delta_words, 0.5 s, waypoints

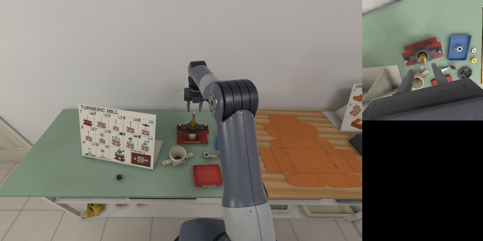R 69 546 618, 0 100 0, 100 0 0, 48. Base. Camera 781, 0 71 70, 100 0 0

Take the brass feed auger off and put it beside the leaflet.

R left 1 down 81 B500500500
